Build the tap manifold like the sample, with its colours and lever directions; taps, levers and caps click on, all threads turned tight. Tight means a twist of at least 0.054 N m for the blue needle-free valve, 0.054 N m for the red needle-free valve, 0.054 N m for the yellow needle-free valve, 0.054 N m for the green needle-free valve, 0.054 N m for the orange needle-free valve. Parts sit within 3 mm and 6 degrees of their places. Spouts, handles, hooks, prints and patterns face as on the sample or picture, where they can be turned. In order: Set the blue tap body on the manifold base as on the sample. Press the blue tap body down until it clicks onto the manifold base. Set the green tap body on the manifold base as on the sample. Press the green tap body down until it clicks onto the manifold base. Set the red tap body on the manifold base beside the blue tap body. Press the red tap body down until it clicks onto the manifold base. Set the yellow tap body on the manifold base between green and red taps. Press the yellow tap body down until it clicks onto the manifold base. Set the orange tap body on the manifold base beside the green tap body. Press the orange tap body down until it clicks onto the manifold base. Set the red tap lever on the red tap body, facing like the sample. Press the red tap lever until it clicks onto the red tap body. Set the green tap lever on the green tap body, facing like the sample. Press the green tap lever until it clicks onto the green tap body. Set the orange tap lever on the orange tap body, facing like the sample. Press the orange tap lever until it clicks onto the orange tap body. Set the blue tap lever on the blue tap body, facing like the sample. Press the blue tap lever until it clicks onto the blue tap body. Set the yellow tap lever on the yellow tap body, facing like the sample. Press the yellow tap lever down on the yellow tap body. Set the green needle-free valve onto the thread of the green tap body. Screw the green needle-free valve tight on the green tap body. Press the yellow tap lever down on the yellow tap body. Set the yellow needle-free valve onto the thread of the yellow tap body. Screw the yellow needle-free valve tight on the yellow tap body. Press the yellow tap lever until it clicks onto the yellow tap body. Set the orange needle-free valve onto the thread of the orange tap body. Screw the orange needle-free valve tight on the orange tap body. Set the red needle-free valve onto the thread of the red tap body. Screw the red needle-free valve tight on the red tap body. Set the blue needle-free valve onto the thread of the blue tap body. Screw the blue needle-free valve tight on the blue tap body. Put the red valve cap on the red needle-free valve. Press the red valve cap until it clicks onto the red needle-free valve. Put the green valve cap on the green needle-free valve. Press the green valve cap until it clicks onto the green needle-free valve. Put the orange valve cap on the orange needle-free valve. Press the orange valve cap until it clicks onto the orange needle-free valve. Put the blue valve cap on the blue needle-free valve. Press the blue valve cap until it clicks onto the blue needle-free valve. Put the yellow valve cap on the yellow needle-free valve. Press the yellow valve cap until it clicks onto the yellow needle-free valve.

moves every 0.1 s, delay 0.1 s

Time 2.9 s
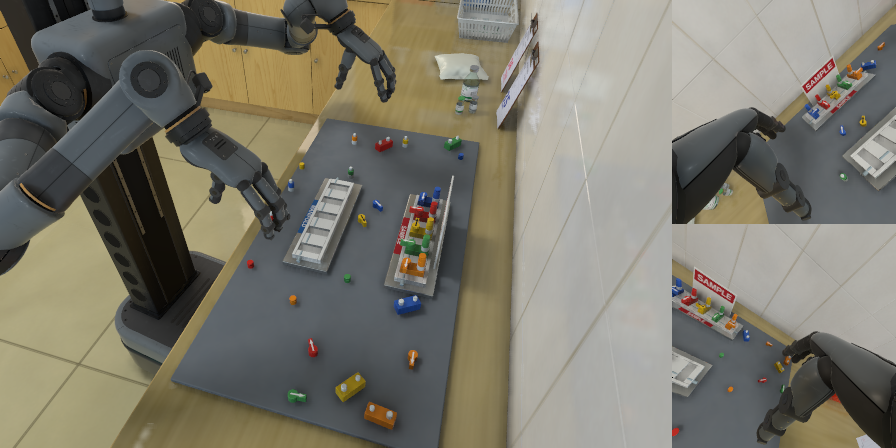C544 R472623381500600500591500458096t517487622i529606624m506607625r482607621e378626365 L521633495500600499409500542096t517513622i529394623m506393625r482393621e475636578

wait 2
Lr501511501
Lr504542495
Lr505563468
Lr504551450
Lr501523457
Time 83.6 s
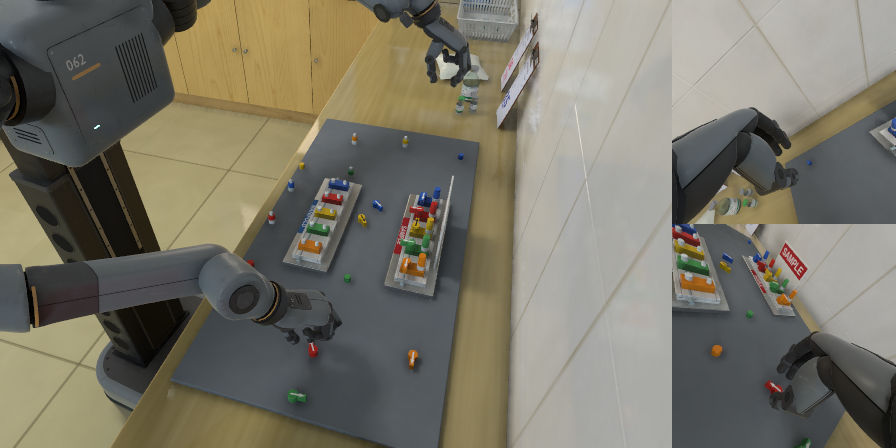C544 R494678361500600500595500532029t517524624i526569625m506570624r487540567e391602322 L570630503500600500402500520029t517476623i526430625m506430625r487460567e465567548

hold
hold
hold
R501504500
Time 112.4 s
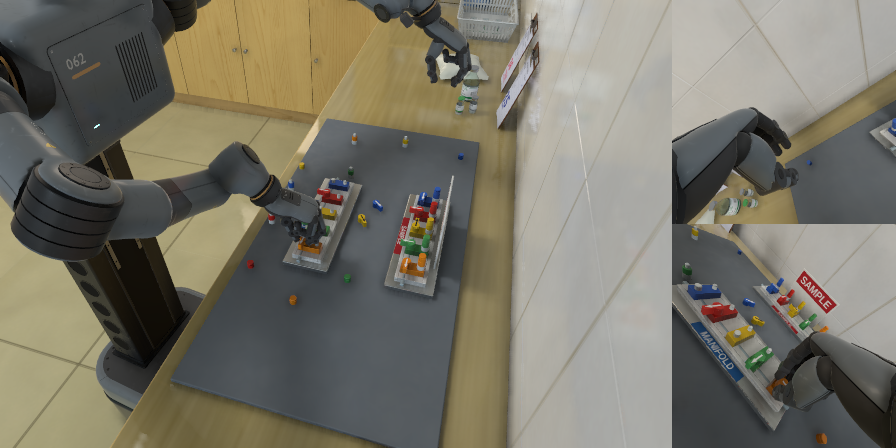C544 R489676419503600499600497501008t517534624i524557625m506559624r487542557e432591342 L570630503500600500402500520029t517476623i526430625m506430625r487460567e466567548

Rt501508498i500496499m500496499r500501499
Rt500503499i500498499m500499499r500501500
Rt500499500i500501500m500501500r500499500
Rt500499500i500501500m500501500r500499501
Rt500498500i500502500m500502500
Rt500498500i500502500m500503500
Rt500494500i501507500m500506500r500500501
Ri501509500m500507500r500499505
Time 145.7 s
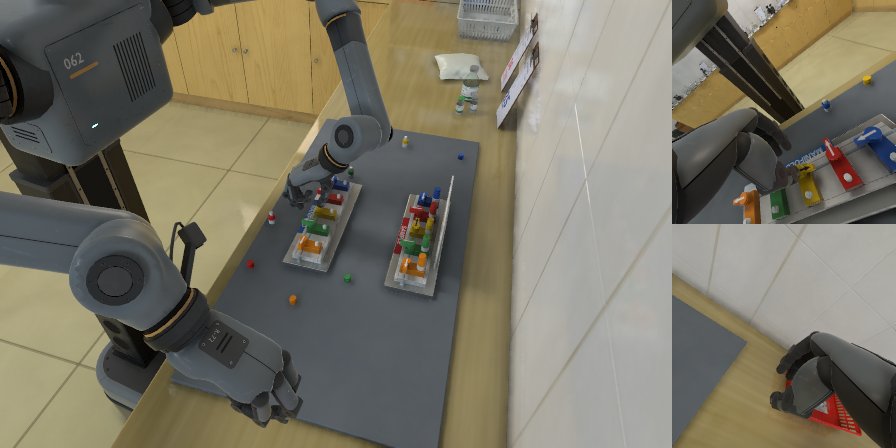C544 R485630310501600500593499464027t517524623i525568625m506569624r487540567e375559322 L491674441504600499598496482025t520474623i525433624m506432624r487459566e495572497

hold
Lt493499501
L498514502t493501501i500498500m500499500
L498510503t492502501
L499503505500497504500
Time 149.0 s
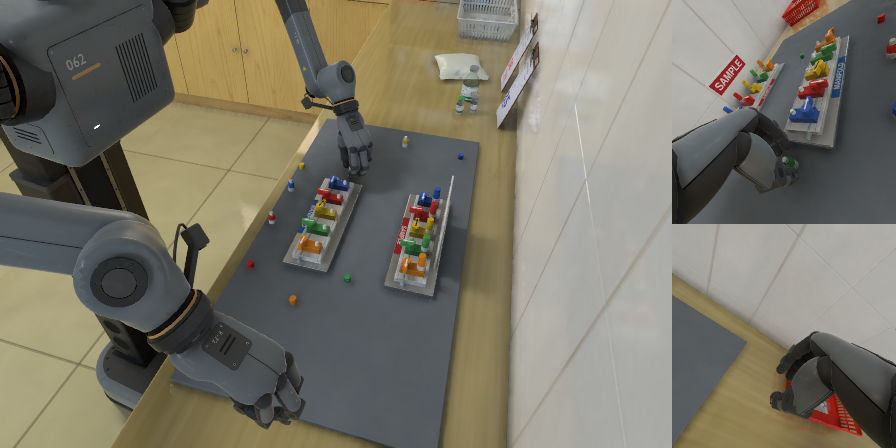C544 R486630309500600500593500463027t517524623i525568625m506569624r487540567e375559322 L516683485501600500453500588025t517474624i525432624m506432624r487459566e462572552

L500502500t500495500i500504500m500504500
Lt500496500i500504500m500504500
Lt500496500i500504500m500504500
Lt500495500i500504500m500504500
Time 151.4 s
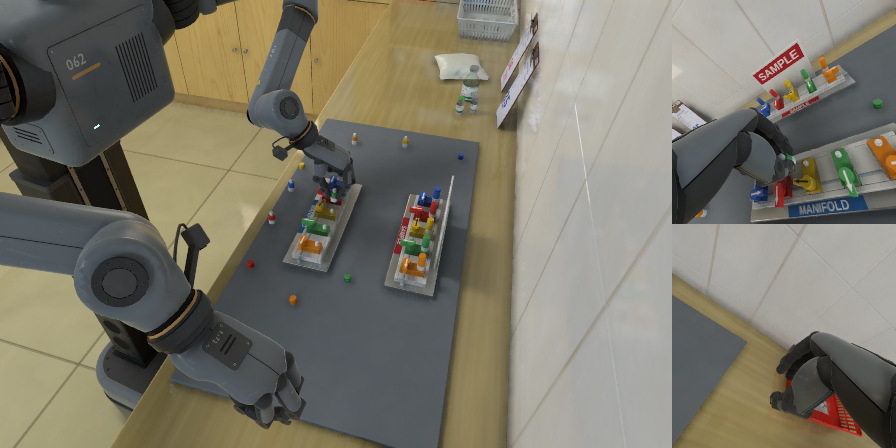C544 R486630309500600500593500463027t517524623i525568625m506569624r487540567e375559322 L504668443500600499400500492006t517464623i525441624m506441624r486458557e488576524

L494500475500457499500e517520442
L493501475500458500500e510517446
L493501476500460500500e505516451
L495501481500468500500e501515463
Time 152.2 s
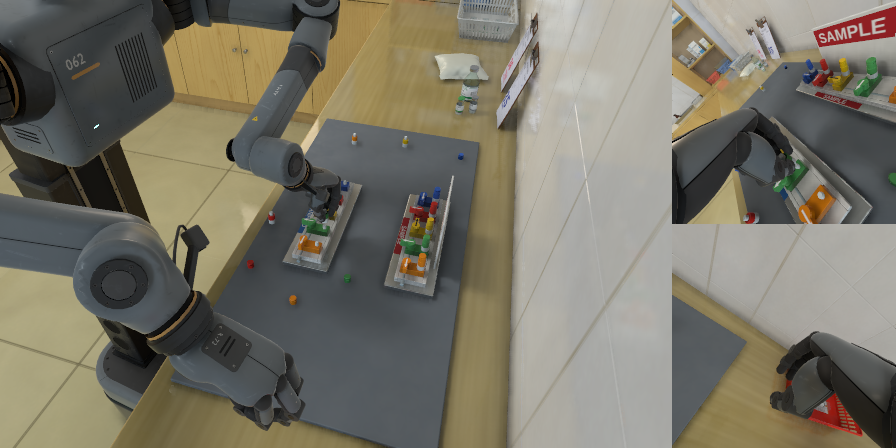C544 R486631309500600500593500463027t517524623i525568625m506569624r487540567e375559322 L500669427501600500445500417006t517464623i525441624m506441624r486458557e495589490

hold
L500501499
L500503499501500500500
L500505499
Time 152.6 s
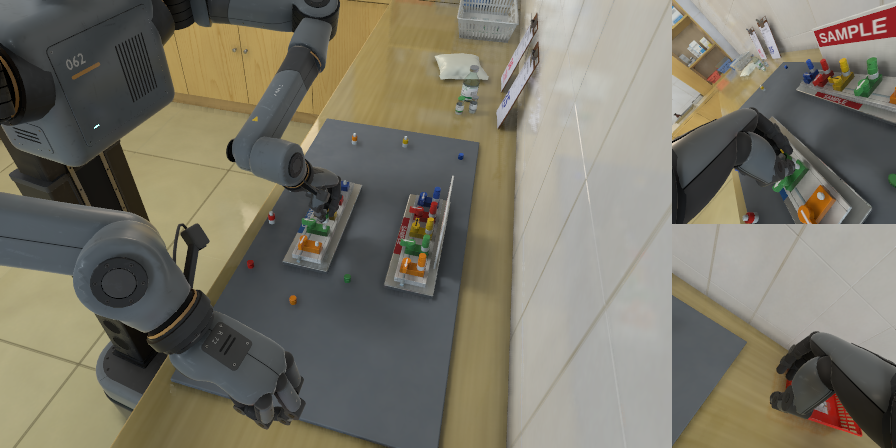C544 R486630309500600500593499463027t517524623i525568625m506569624r487540567e375559322 L500669427501600500445501417006t517464623i525441624m506441624r486458557e495590490

L499506499
L499506499
L500506500
L500504500
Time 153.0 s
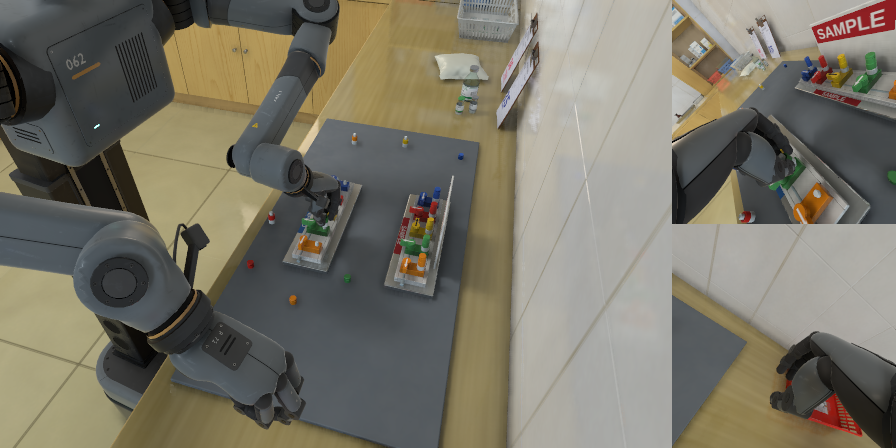C544 R486630309500600500593500463027t517524623i525568625m506569624r487540567e375559322 L499672427501600501445501417006t517464623i525441624m506441624r486458557e495591488

L500503500
hold
hold
hold
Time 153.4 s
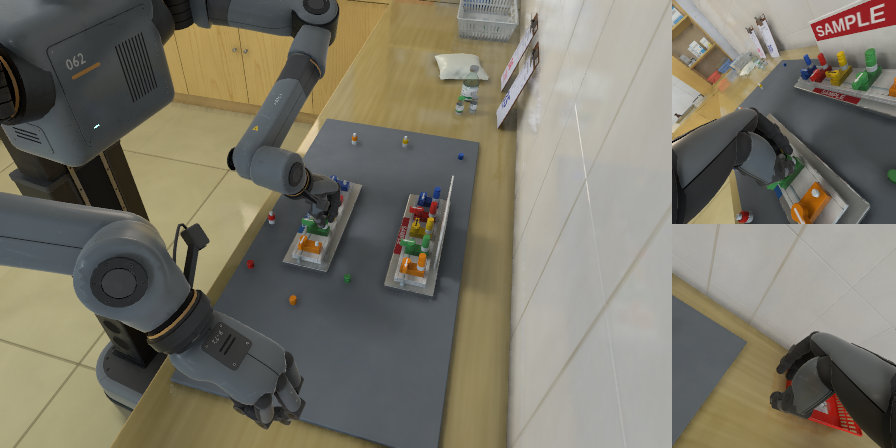C544 R486630309500600500593499463027t517524623i525568625m506569624r487540567e375559322 L499673427501600501445501417006t517464623i525441624m506441624r486458557e495592488

L500500500501510500500t501483495i499507498m500509496
L500500500501522500500t502474489i499512495m500513493
L500500501500535500500t503473489m500514493
L500500501500546501500t503473488i499513495
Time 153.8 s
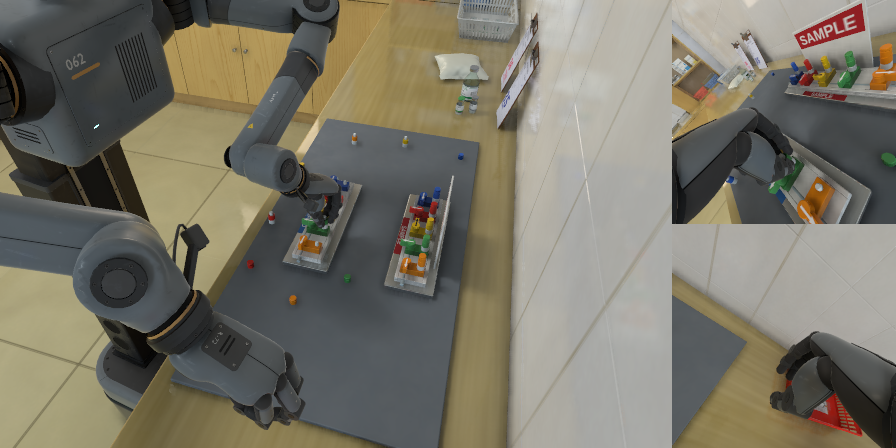C544 R486630309500600500593500463027t517524623i525568625m506569624r487540567e375559322 L499673427501600502428502431005t517463623i525442624m506441624r486458557e495591489

L500500502500552501500i499512496m500514493e500478530
L500500502500553501500
L500500502500553501500e494476539
L500500502500553501500
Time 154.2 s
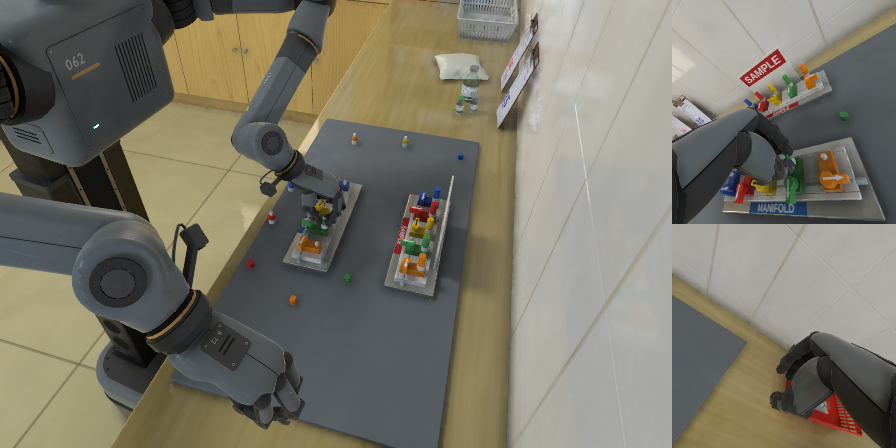C544 R486630309500600500593499463027t517524623i525568625m506569624r487540567e375559322 L499673427502600501400502500004t517463623i524442624m506441624r486458557e495583501

L500500502500553501500e488479539
L501500502500553501500
L501500502500553501500
L501501502500553501500e492482514
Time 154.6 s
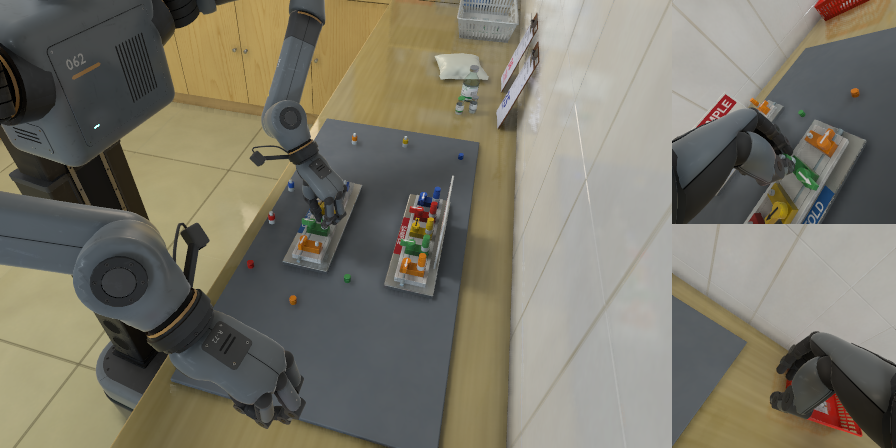C544 R486630310500600500593499464027t517524623i525568625m506569624r487540567e375559322 L499673427502600500430501571004t517463623i524442624m506441624r486458557e491574517

L502501502500554501500
L502501502500554501500
L502501501500553501500
L502500501500553501500
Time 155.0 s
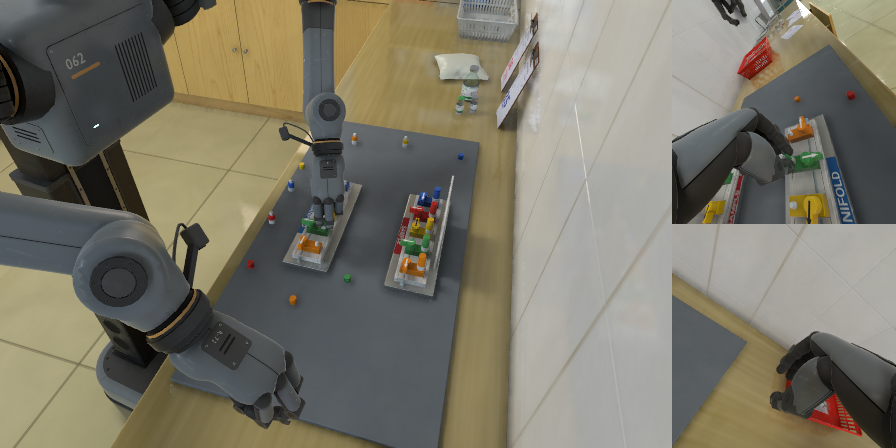C544 R486630309500600500593499463027t517524623i525568625m506569624r487540567e375559322 L499673428502600499502501600004t517463623i524442624m506441624r486458557e489567518

L502500500501553501500e510507471
L502501499501553501500e511523473
L502501500501553500500
L502501500501553500500
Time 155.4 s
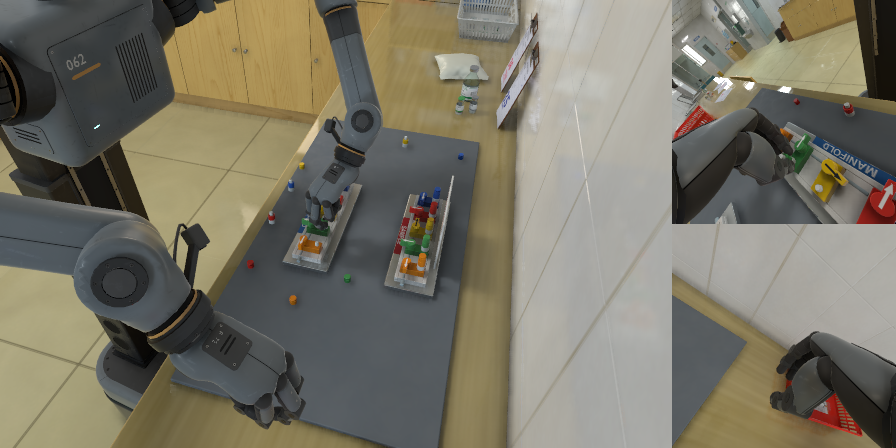C544 R486630310500600500593499463027t517524623i525568625m506569624r487540567e375559322 L500674428501600498573501568004t517463623i524442624m506441624r486458557e493569506

L502501499501553500500
L501501499501552500500e502511458
L501501499501552500500e500513461
L501500498501550500500
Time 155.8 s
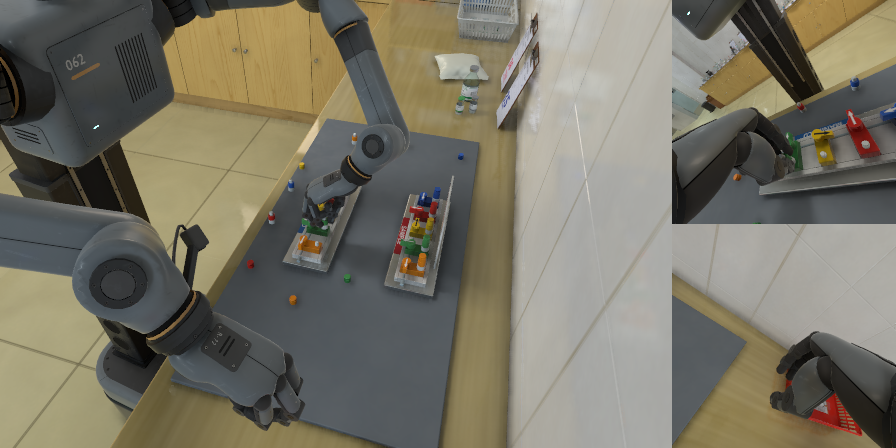C544 R486630309500600500593500463027t517524623i525568625m506569624r487540567e375559322 L500674427500600498600500496004t517463623i524442624m506441624r486458557e496574489

L501500499501540499500
L500500499500528499500
L500500499500515499500
hold
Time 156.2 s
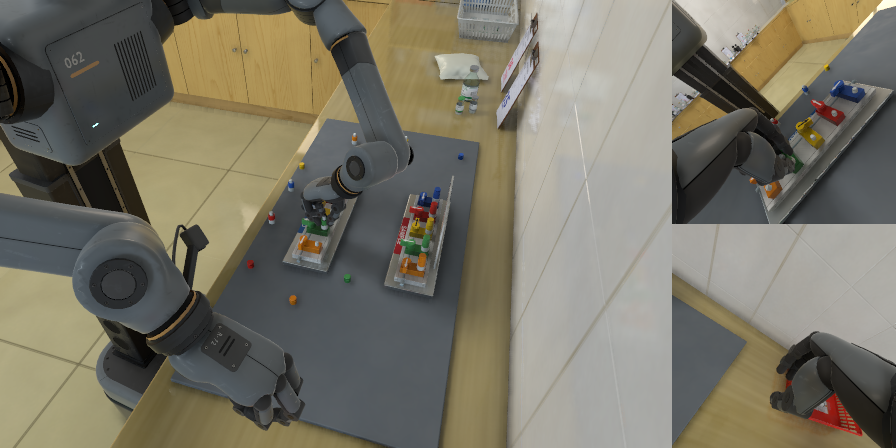C544 R486631309500600500593500463027t517524623i525568625m506569624r487540567e375558322 L500674427500600498584499445005t517463623i524442624m506441624r486458557e494576477

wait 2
Lt503480492i499509496m500511494
Lt501493498i500503499m500504498
Lt500501500i500499500m500499500
Lt500501500i500499500m500499500
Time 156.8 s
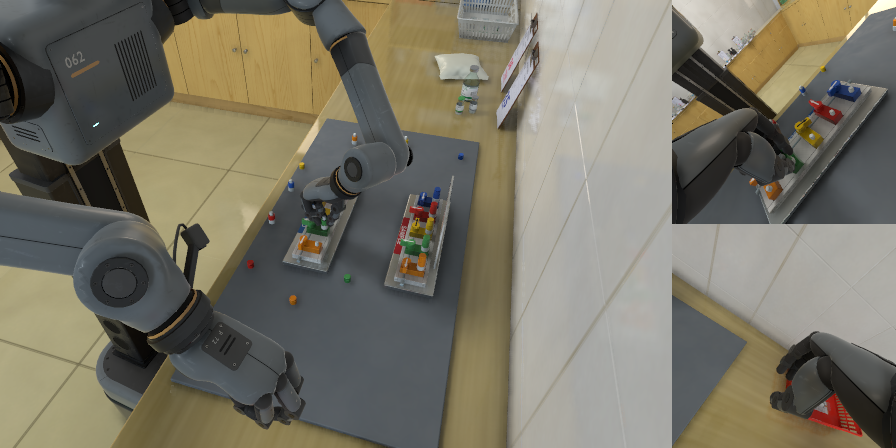C544 R486630309500600500593499464027t517524623i525568625m506569624r487540567e375558322 L500674427500600498583499444005t517463623i525442624m506441624r486458557e494576476

Lt500502500i500499500m500498500
Li500499500
Lt500502500i500498500m500498500
L500498500t500507500i501493500m500493500r500501503
L500496500500498500500i501492500m500492500r500501505
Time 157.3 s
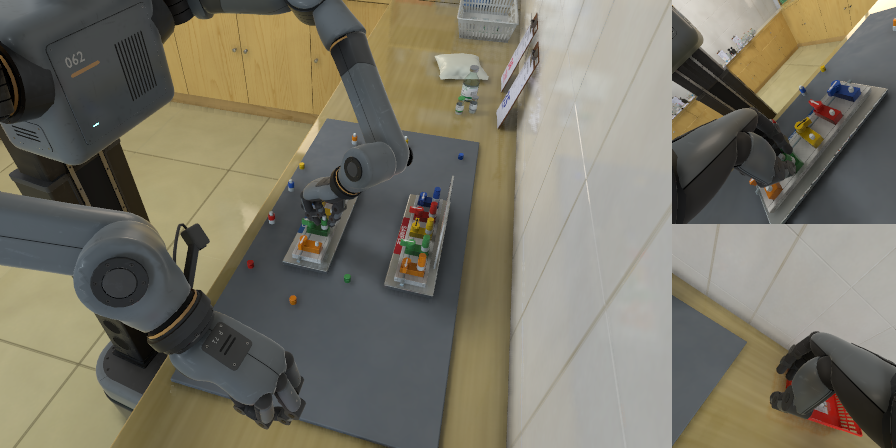C544 R486630309500600500593499463027t517524623i525568625m506569624r487540567e375558322 L500674427501600498583499444011t517466624i525439624m506438624r486458557e494576476

L500496501500490501500i500495500m500496500r500501505
L499498501500479501500i500499500m500501500r500501505
L499500501500464500500i500501500r500501505
L499501502499451500500e503498538
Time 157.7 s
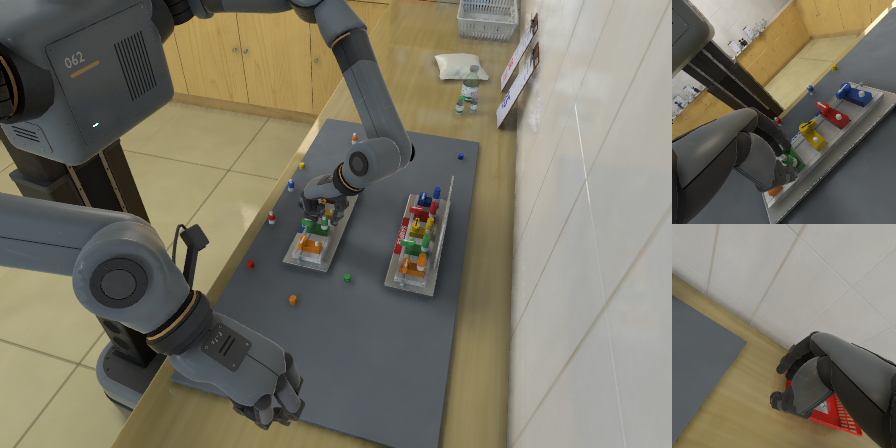C544 R486630309500600500593499463027t517524623i525568625m506569624r487540567e375558322 L500673427500600498591499458023t517473624i525433624m506432624r487459563e495575479

L500500502499446500500
L499499502500444500500
L498499501499444500500
L498500501499444500500
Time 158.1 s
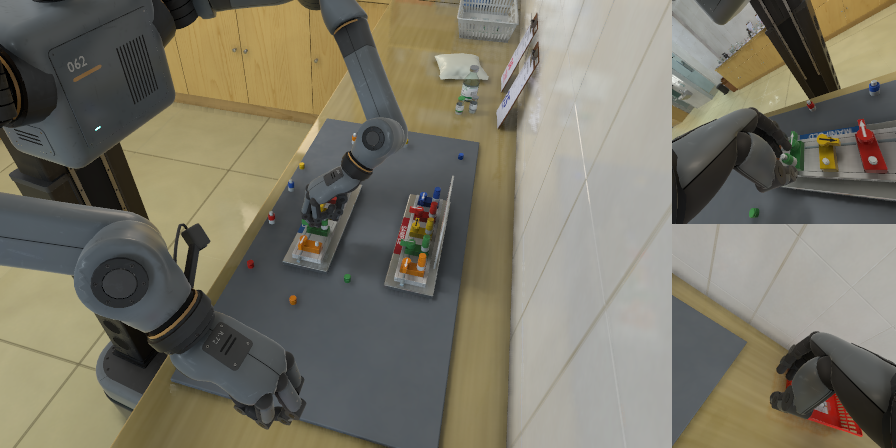C544 R486630309500600500593500463027t517524623i525568625m506569624r487540567e375559322 L500673427501600499594499533022t517473624i525434624m506434624r487460566e495574497

L498500500499444501500
L498500500499444500500
L498500500499444500500
L499499499499444500500
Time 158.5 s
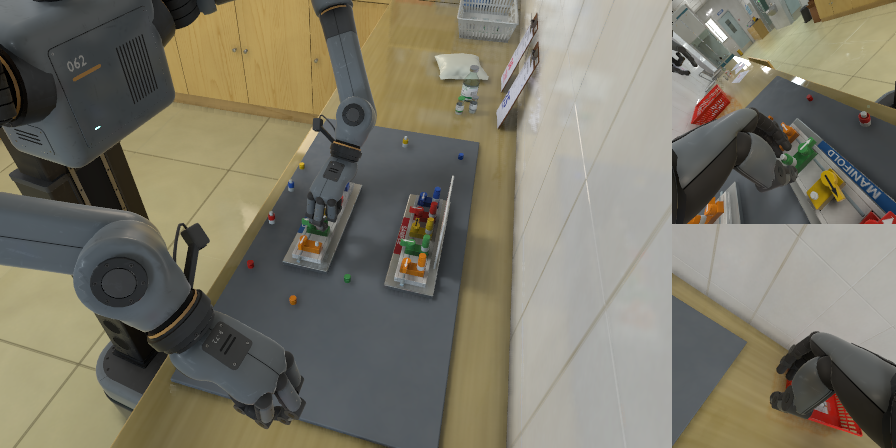C544 R486630310500600500593500463027t517524623i525568625m506569624r487540567e375559322 L500673428501600499538500592022t517473624i525434624m506434624r487460566e491570515

L499499498499445500500
L499499498499445499500e501491494
L499500498500444499500e504513500
L498502501501444500500e506533500
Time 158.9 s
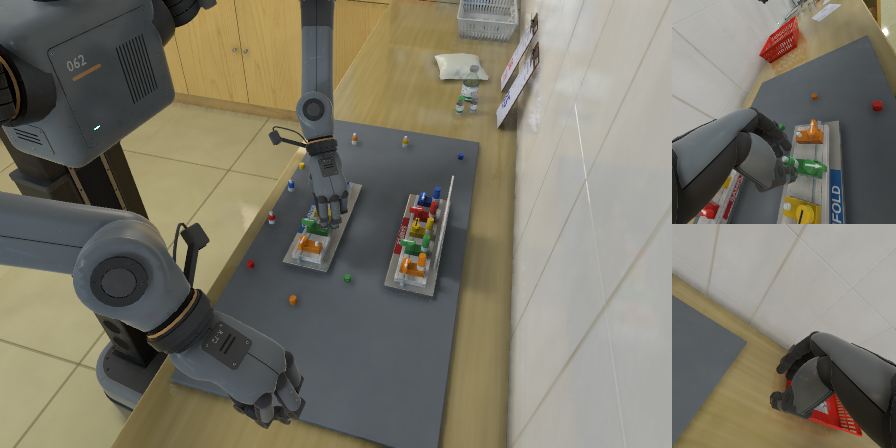C544 R486630309500600500593500463027t517524623i525568625m506569624r487540567e375559322 L500672427500600498458502591022t517473624i525434624m506434624r487460566e489564516

L498502502501444500500
L499500501501445500500
L500499498501445499500e513519459
L500500498501444499500
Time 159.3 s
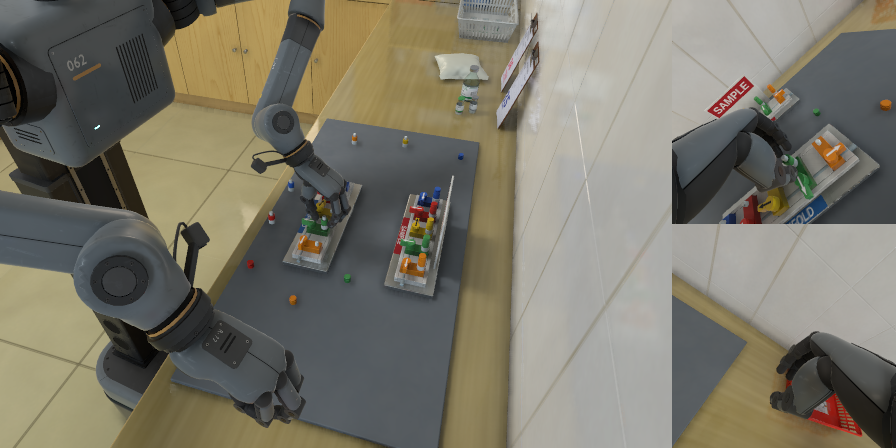C544 R486630310500600500593499463027t517524623i525568625m506569624r487540567e375559322 L500672428500600498404500529022t517473624i525434624m506434624r487460566e493576511

L500501498501444500500e507522457
L499503499501447500500
L500502499501458500500
L500502499501471500500e500506481
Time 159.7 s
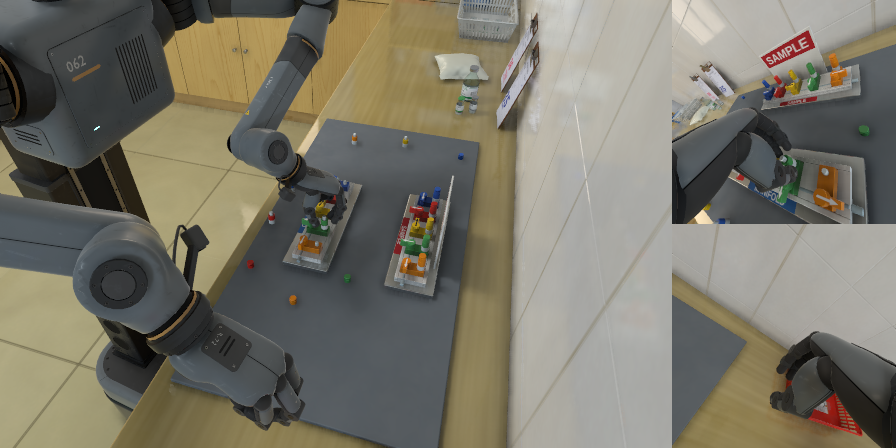C544 R486631309500600500593500463027t517524623i525568625m506569624r487540567e375559322 L500673427500600498413499450022t517473624i525434624m506434624r487460566e496585495

L500501500501485500500
hold
L499500500
L500500500500500500500
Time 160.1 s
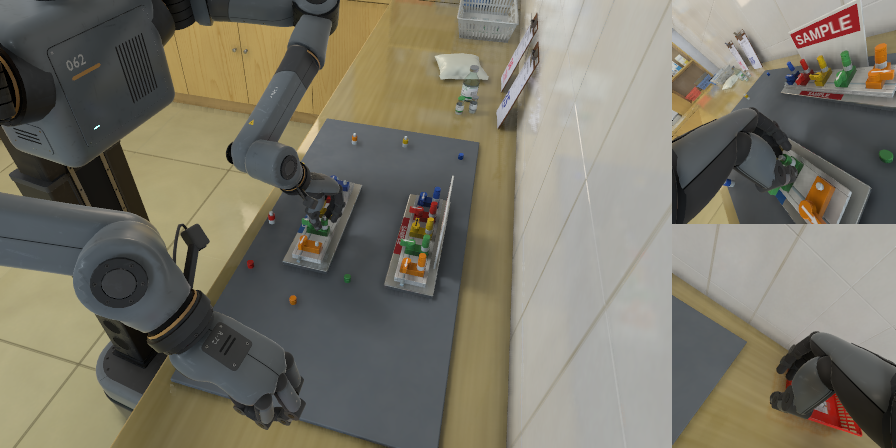C544 R486630309500600500593499463027t517524623i525568625m506569624r487540567e375559322 L499674427500600499430499429022t517473624i525434624m506434624r487460566e496587490

L500500500t500497500i500502500m500502500
Lt500495500i500504500m500505500
Lt500495500
Lt500495500i500504500m500505500
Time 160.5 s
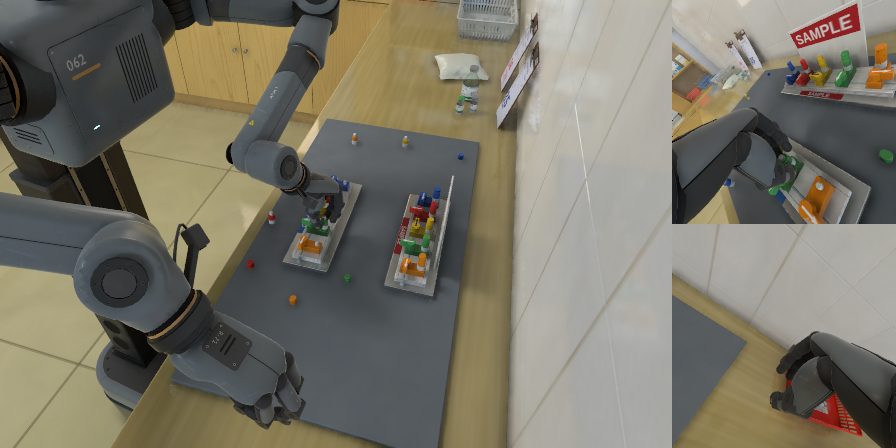C544 R486630309500600500593500463027t517524623i525568625m506569624r487540567e375559322 L499674427500600499430499429016t517470624i525436624m506437624r487460566e496587489

Lt500496500i500504500m500505500
Lt500496500i500504500m500505500
Lt500501500i500504500m500499500
Li500505500
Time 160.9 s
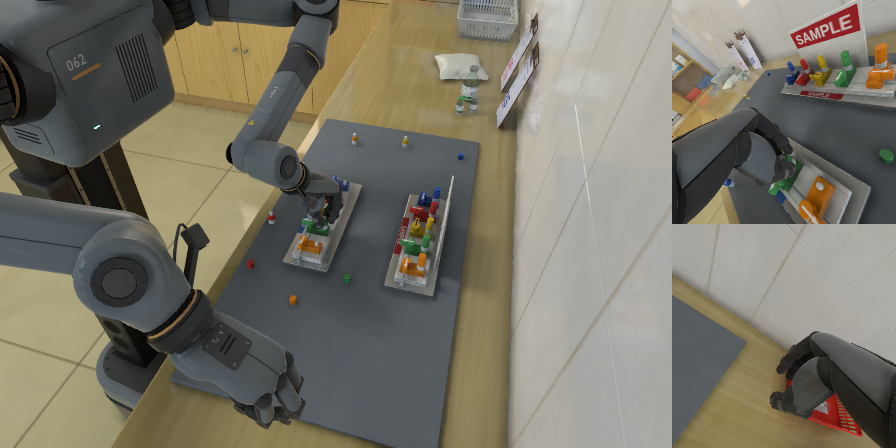C544 R486630309500600500593499463027t517524623i525568625m506569624r487540567e375559322 L499674427500600499430499429009t517466624i525440625m506440625r487460566e496587489

Lt500494498i500502499m500504498
Lt501483495i500506498m500510497r500500498
L499500500500502500500t502478492i499509496m500512495r500500497
L499500500500510500500
L500500500500520500500t502481493r500500497
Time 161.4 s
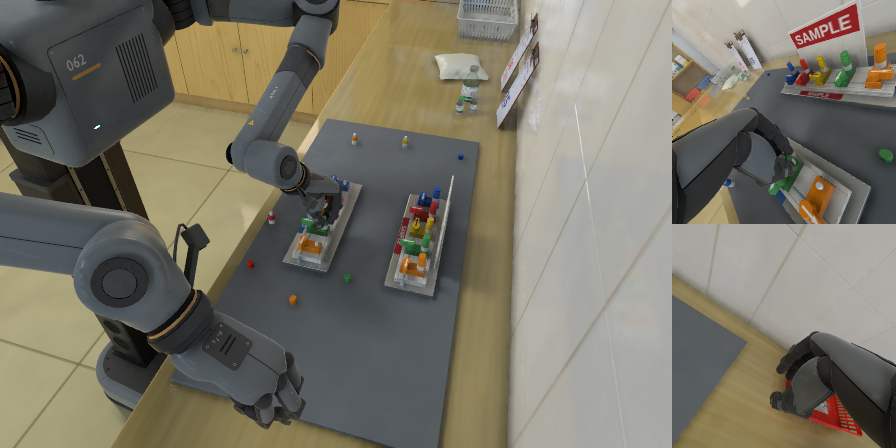C544 R486630309500600500593500463027t517524623i525568625m506569624r487540567e375559322 L499674427500600499429499429006t517464623i524442624m506441625r487460565e496587490

L499500501500535500500r500500497e500485518
L499500501499546500500
L499500501499551500500t502479492i499509496m500511495r500500497e497479533
L499500501500553500500t503477491i499511496m500512495
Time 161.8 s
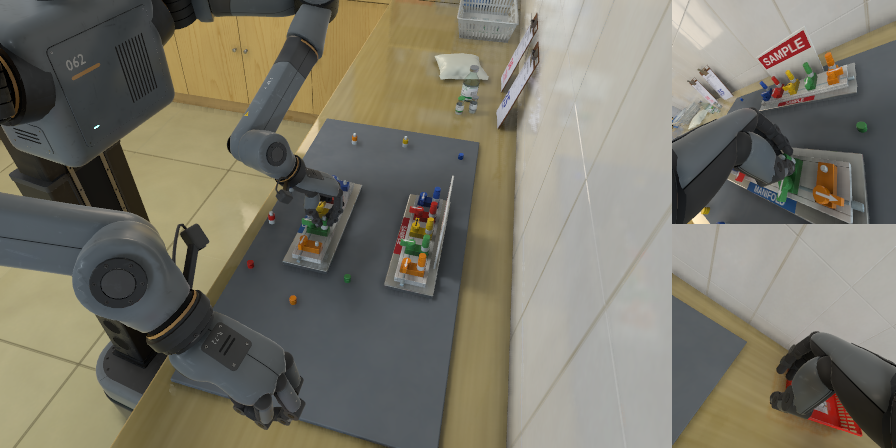C544 R486630309500600500593499463027t517524623i525568625m506569624r487540567e375559322 L499674427500600499405500470005t517464623i524442624m506441625r487460561e496582497

L500500502500554500500t503474489i499512495m500514493r500499497e491479539
L500500502499554500500t503473488
L500500502499553500500r500499498e486491541
L501500502500553500500r500499499
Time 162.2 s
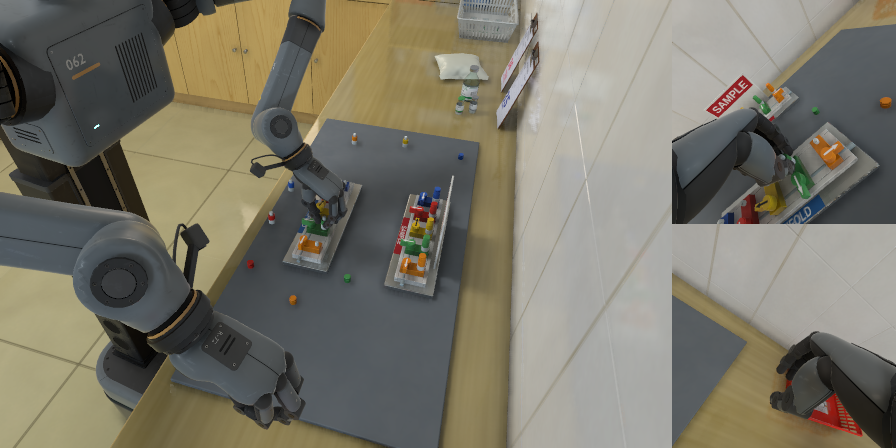C544 R486630309500600500593500463027t517524623i525568625m506569624r487540567e375559322 L499674427501600499412501547005t517464623i524443624m506442624r487459558e492573512

L501500502500553500500
L501500502500553501500
L502500501499553501500
L502500501499553501500e507492477
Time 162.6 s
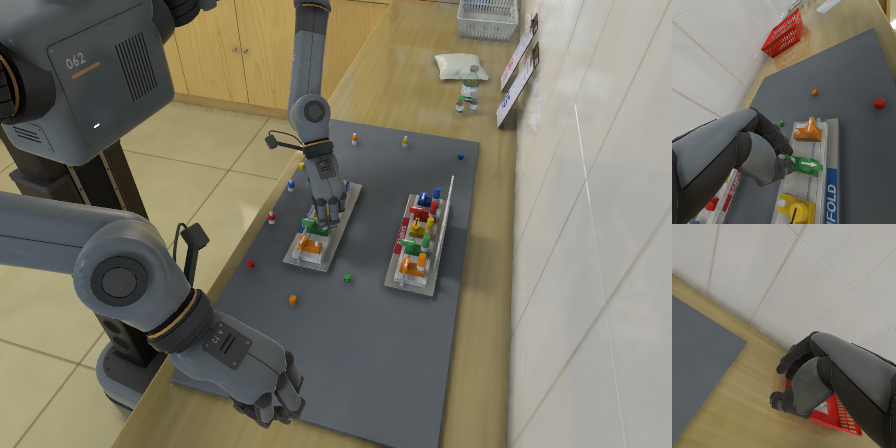C544 R486630310500600500593499463027t517524623i525568625m506569624r487540567e375559322 L499674428501600500473501596005t517463623i524443624m506441625r487458557e489569520

L502500500500553500500
L502500500501554500500e511510470
L502500499501553500500e510519474
L502500500501553501500
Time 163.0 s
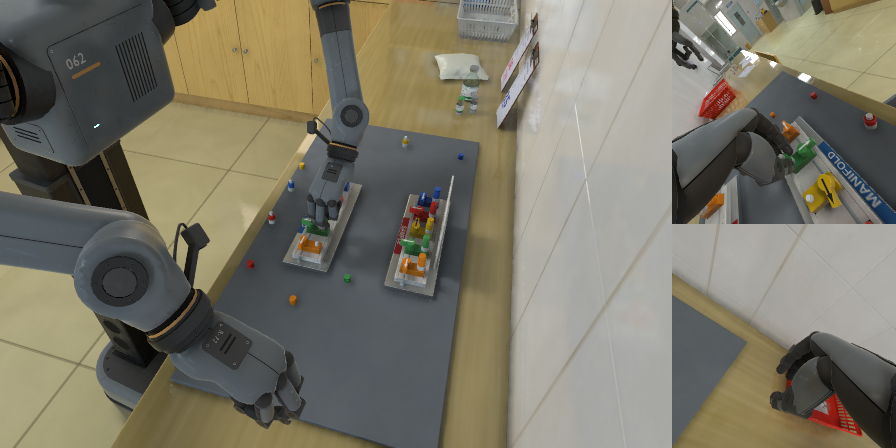C544 R486630310500600500593499463027t517524623i525568625m506569624r487540567e375559322 L499674428501600498550501587005t517463623i524443624m506441625r487458557e492568510

L502500499501553501500
L502500498501553500500
L501500498500552500500
L501500498500550500500
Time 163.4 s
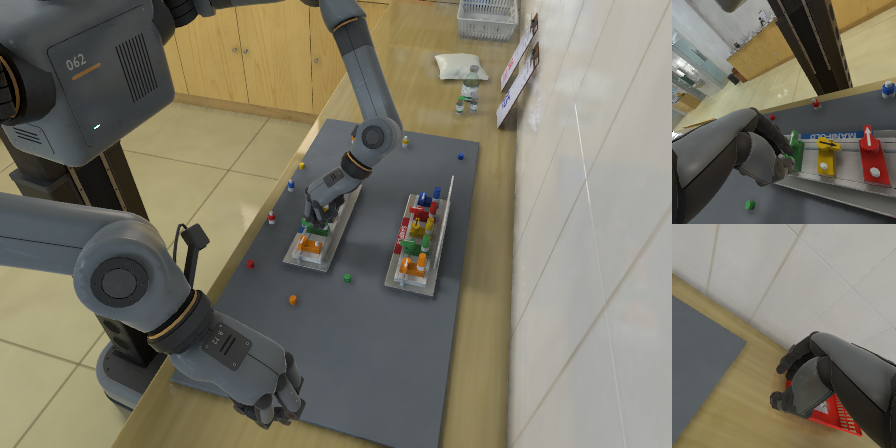C544 R486630309500600500593499463027t517524623i525568625m506569624r487540567e375559322 L500674428500600498597500524005t516463623i524443624m506441625r487458557e495574494

L501499498501541500500
L500499498501528499500
L500499499500514499500t504477490i499511496r500499499
Lt503481493i499509497m500512494
